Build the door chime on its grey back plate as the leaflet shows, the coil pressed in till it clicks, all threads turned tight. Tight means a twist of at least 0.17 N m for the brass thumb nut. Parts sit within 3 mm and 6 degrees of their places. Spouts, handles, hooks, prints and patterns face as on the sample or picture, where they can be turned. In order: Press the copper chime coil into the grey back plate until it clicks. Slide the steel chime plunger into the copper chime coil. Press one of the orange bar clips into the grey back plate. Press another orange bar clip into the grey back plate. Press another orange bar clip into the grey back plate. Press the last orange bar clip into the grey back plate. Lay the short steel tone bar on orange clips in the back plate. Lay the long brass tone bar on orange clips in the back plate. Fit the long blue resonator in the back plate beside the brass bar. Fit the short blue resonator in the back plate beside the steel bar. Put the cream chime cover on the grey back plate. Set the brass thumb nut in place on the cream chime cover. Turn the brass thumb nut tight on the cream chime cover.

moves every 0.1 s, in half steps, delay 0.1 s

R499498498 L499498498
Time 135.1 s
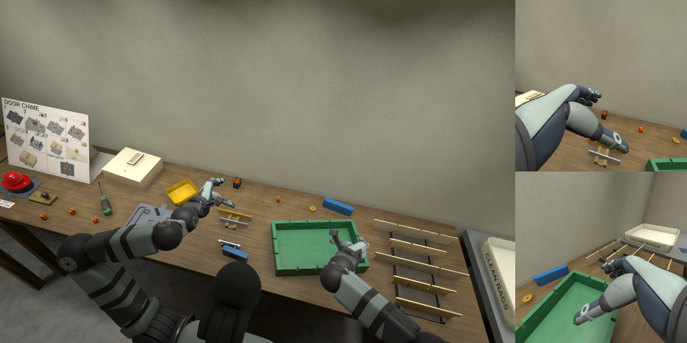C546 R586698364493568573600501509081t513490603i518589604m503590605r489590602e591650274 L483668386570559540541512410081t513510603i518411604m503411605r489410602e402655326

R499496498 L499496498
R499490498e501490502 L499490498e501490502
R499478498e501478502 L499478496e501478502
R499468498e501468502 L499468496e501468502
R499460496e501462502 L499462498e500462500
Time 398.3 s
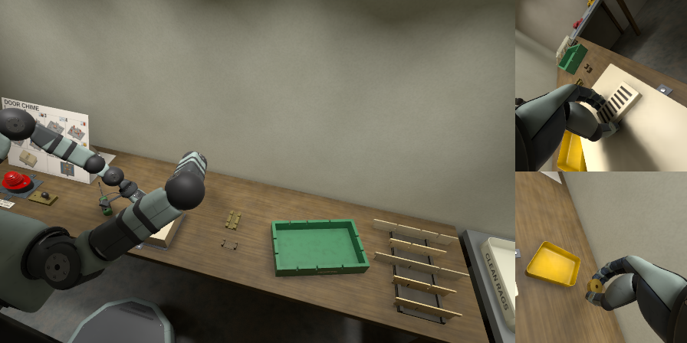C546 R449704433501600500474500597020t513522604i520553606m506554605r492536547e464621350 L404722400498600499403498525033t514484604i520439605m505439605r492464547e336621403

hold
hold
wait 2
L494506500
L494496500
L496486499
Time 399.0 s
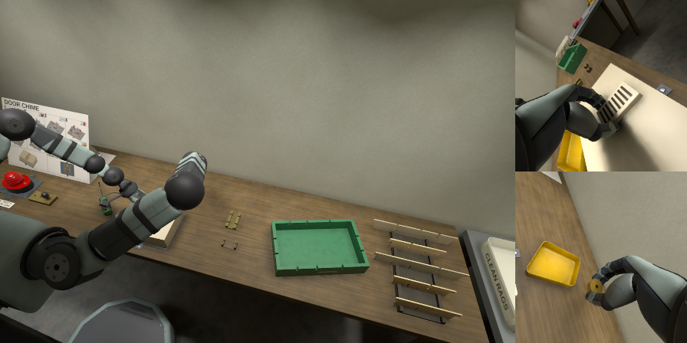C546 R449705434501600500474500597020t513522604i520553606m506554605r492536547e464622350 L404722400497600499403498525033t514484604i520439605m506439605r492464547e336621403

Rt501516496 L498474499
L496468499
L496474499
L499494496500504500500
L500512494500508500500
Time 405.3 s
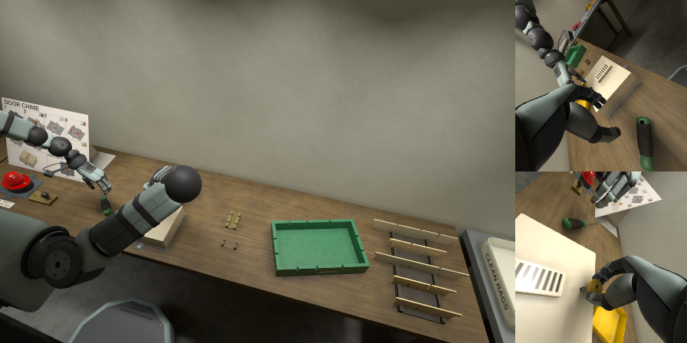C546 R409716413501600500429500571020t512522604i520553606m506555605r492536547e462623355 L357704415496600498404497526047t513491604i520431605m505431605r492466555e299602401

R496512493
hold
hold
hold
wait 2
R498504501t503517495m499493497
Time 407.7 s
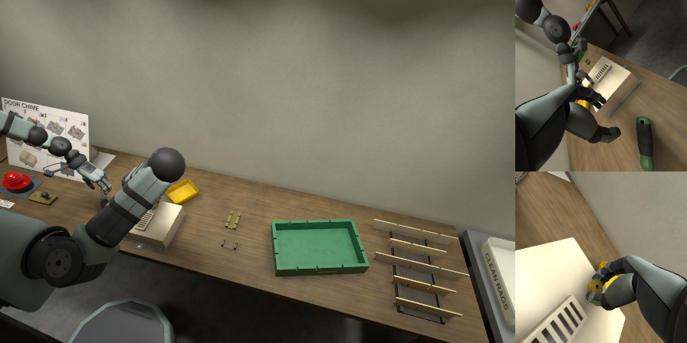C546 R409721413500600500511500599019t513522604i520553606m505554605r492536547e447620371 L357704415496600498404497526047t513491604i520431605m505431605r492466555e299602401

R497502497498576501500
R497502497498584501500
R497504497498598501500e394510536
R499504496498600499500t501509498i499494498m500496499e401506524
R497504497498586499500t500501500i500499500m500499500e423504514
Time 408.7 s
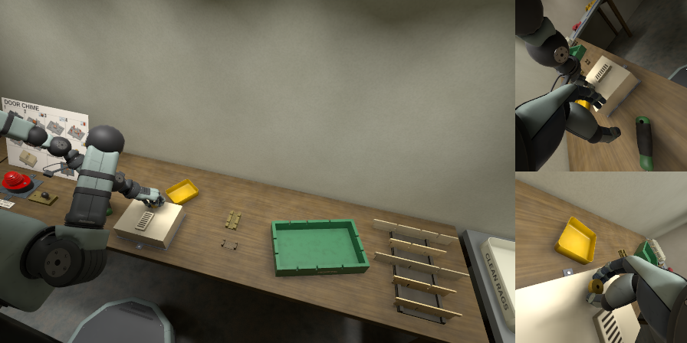C546 R409721413501600501596499526023t511520604i521555606m505557605r492536547e406619385 L357705415496600498404497526047t513491604i520431605m505431605r492466555e299602401

Rt501492500i500511499m500509500r500499504
Rt501494500i499510499m500510500
R501500498t501498500i499505500m500505500r500499504
Rm500501500r500499504
Rm500498500r500499504
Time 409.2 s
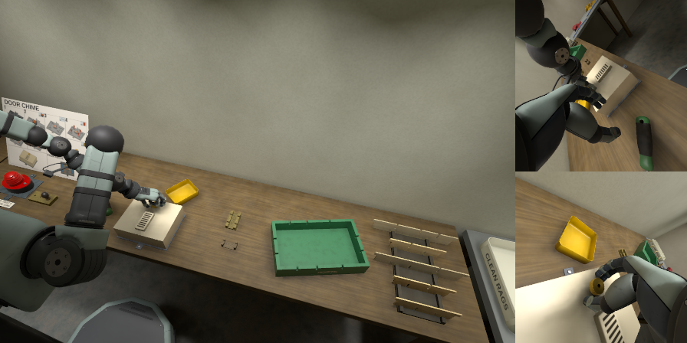C546 R409721413501600500597499526039t513514604i520565605m505566605r492535551e406619385 L357704415496600498404497526047t513491604i520431605m505431605r492466555e299602401

Ri500499500r500499504
R503500497
hold
hold
hold
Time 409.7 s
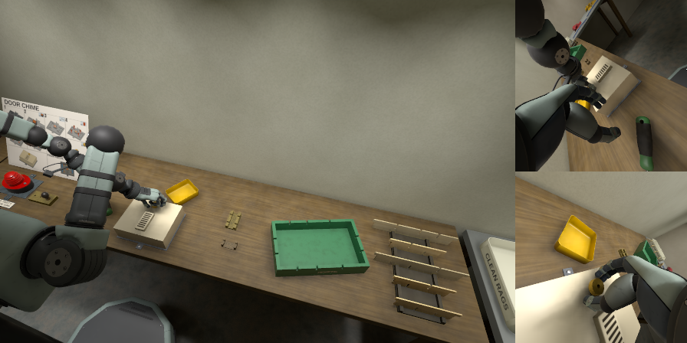C546 R409722413501600500597499526037t513515604i520564605m505564605r492534555e406619385 L357704415496600498404497526047t513491604i520431605m505431605r492466555e299602401

hold
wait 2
R499498498502476499500
R499496498502448501500
R499496496501420502500
R499496496500404500500
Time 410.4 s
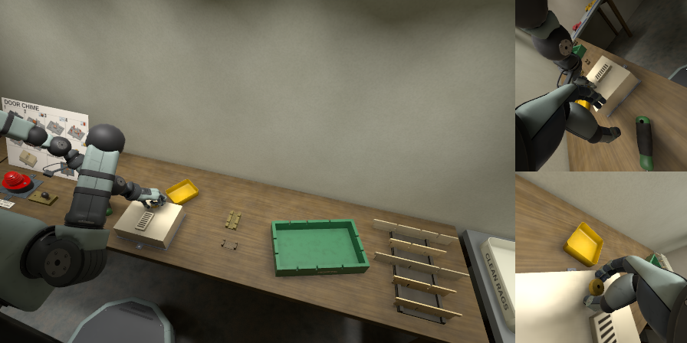C546 R409721413500600500587500549037t513515604i520564605m505564605r492534555e408617384 L357705415497600498404497526047t513491604i520431605m505431605r492466555e299602401

R501496496502404499500
R501498496502414501500e577478469
R501498498500420500500e573474462
R501498498500422500500e566476460
R499496498500424500500e572488460
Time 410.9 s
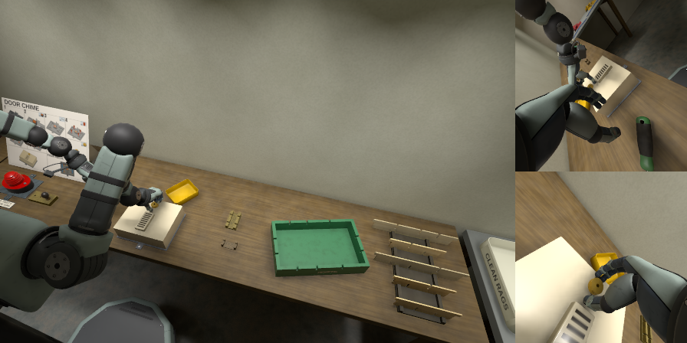C546 R409721412501600500524500597037t513515604i520564605m505564605r492534555e424610377 L357705415496600498404497526047t513491604i520431605m505431605r492466555e299602401

R499494498502422499500
R499496498502418501500
R499498498502414501500
R499498498500406500500
R499498498500396500500
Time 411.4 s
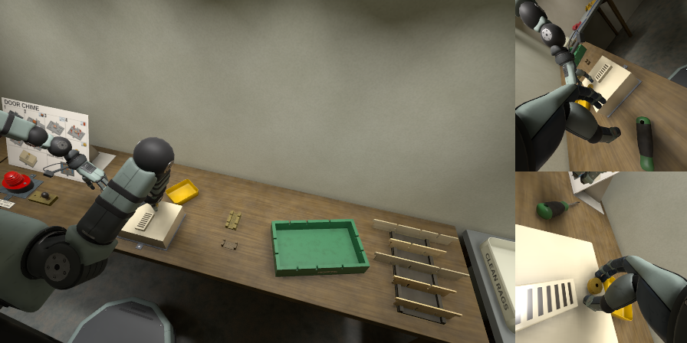C546 R409721412500600500452500588037t513515604i520564605m505564605r492534555e444611366 L358704415496600498404497526047t513491604i520431605m505431605r492466555e299602401

R498498499502390499500
R498500499502390499500
R499500498500390500500
R499500496498390501500
R498500494500390500500
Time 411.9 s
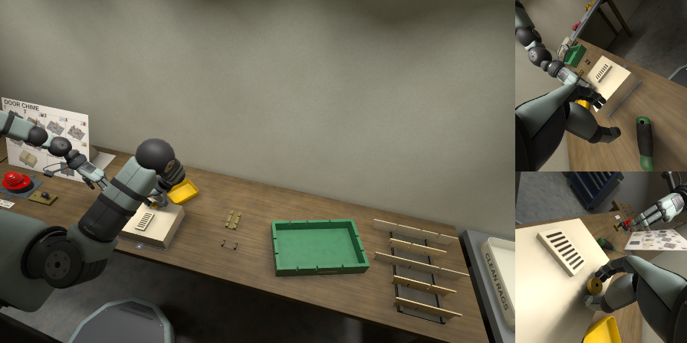C546 R410721412500600501400500497037t513515604i520564605m505564605r492534555e440618374 L357705415496600498404497526047t513491604i520431605m505431605r492466555e299602401

R498500494500390500500
R499500496499390498500
R499500498499392498500i500499500m500499500
R499500496500408500500t500504500i500495500m500496500
R499500496500430500500m500495500
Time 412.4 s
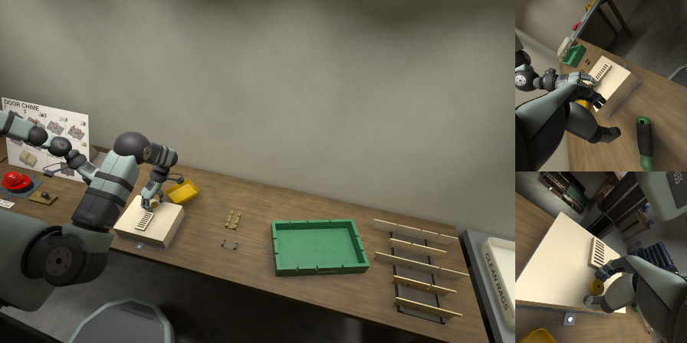C546 R410721412500600501440501420037t513515604i520564605m505564605r492534555e423622384 L357705415496600498404497526047t513491604i520431605m505431605r492466555e299602401

R499498496500458500500t500504500i500495500m500495500
Rt500504500i500495500m500495500
R501500498500498500500t500504500i500496500m500495500
Ri500497500
R501500498m500499500
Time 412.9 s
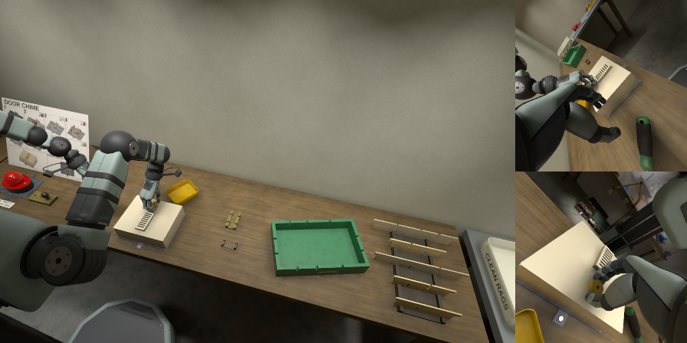C546 R410721412500600500463500407024t513520604i520556605m505557605r492534555e413624387 L357704415496600498404497526047t513491604i520431605m505431605r492466555e299602401

Rt501518495i499491498m500492497r500500498
Rt503531487i498484494m499485493
Rt503531486i498484494m499484493r500500497
Rt502524491i498488496m500486495
Rt501515496i499492498m501489497r500500498
Rt500512497i499494499m501492498r500500498
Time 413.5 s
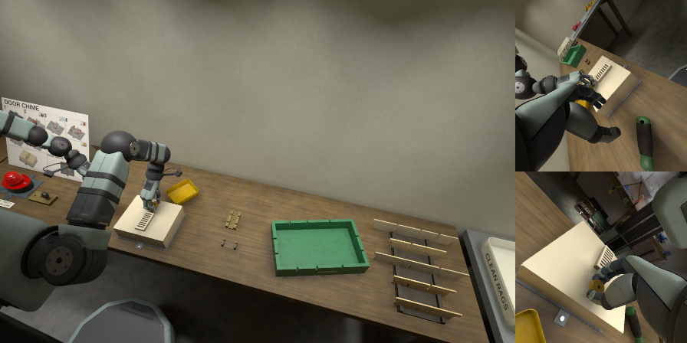C546 R410721413500600500462500407018t513524604i520553605m504556605r492534553e413624387 L357705415496600498404497526047t513491604i520431605m505431605r492466555e299602401

Rt499509498i499495499m500494498r500500498
Rt499507498i499497499m500495498r500500498
R499500498500510500500t499504499i499499499m500497499r500500498
R500498500500532500500t499503499r500501499
R498498501500560500500i500499500
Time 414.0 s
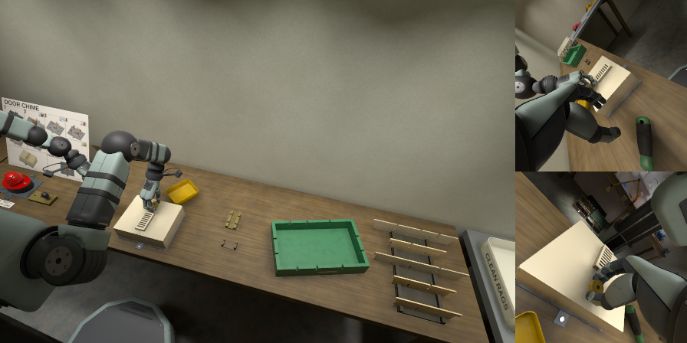C546 R410721412501600500457500410021t513522604i520554605m505556605r492534550e414624387 L357704415496600498404497526047t513491604i520431605m505431605r492466555e299602401

R498496501500588500500t500504499i500497500m500496499
R500496500500606500500t500509498i499495499m500493498
R500496500502612499500t500512497i499493498m500492497r500501499
R500496500502614499500e583476445
R498496501500614500500t500508498i499494498m499493497r500501498
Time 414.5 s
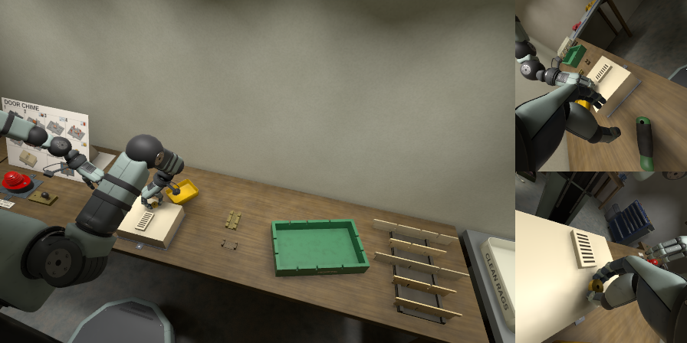C546 R410721412501600500403501474020t513523604i520554606m506557606r492535549e433620379 L357704415496600498404497526047t513491604i520431605m505431605r492466555e299602401

R501496502500614500500i499495499
R501494502502614499500t500507499m499494498
R501494502502614499500m500493498
R501496502500614500500t499506498m500494498
R502496501500610500500t499505499i499496499m500495499
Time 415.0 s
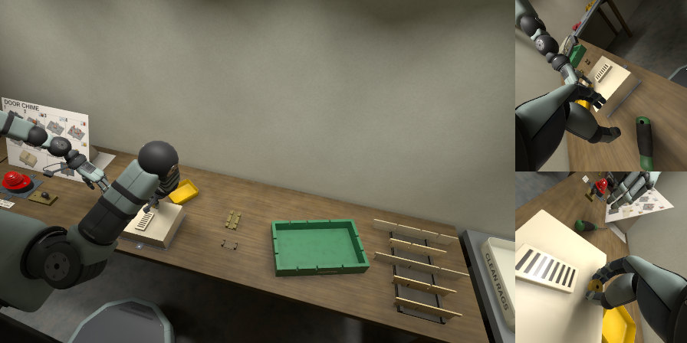C546 R409721412500600500429500570020t514523605i521554606m505556606r492536547e447614366 L357704415496600498404497526047t513491604i520431605m505431605r492466555e299602401

R502496499501596498500t499503499i499497499m500496499r500500501e467484515
R502498499501584498500t499502500i499498499r500499502
R501498498499578498500m500497498r500499503
R501498498500574500500t498501500m500497499r500499503
R501500498500570500500r500499503e411500540
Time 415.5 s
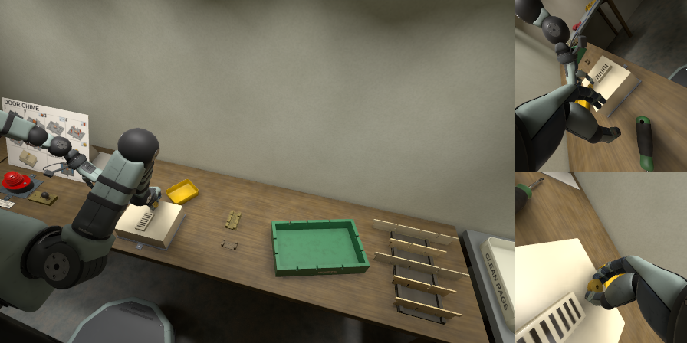C546 R409721412500600500502500600022t514521605i520555606m505556606r492535550e435609371 L357705415496600498404497526047t513491604i520431605m505431605r492466555e299602401

R501500496500572500500t498504499m500496499e435520538
R503500495500584500500t499504499e436530540
R503500497499592498500t500504499r500500499
R501500498498602499500
R501500496499610498500t500505499e443534525
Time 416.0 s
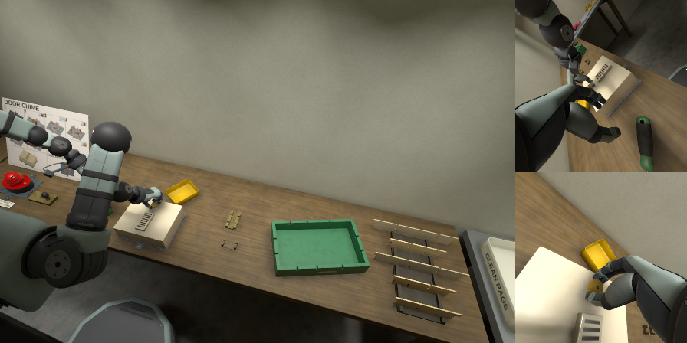C546 R409721413500600500569500572022t513521605i520555605m506556606r492534551e414612381 L357705415496600498404497526047t513491604i520431605m505431605r492466555e299602401

R503500495499612498500
R503500495500612500500t500506499i499497499m499495498r500501499e468538519
R503500497500612500500i499496499m499494498
R503500495498614501500t500507498r500501498e482540517
R503500495498614501500t500508498i499496499m500494498e486540516
